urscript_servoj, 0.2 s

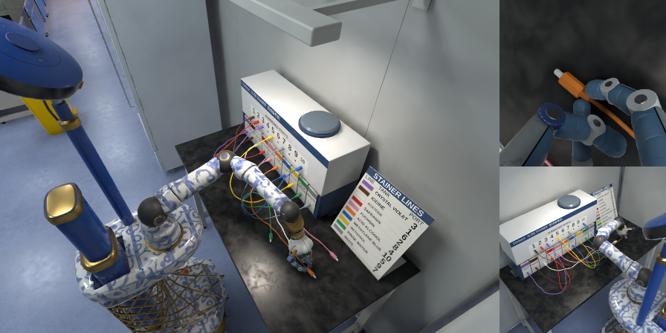R joints -12 76 -81 92 -108 -50 9, 508 -398 857, 6 -51 -86, -8 86 -51, 20, tips 0 28 102, 12 5 146, -11 5 146. Torso joints 481. Base. Camera 114 -739 1892, 31 64 -70, 88 -47 -3
servoj([-0.2106, 1.3287, -1.4107, 1.5979, -1.8860, -0.8787, 0.1549])
rq_move(220)
set_thumb([0.000, 0.028, 0.102])
set_index([0.012, 0.005, 0.146])
set_middle([-0.011, 0.005, 0.146])
set_torso([0.481])
set_base([0.000, 0.000, 0.0000])

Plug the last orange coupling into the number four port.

servoj([-0.2080, 1.3313, -1.4079, 1.5950, -1.8849, -0.8784, 0.1560])
rq_move(215)
set_index([0.011, 0.009, 0.148])
set_middle([-0.010, 0.009, 0.148])
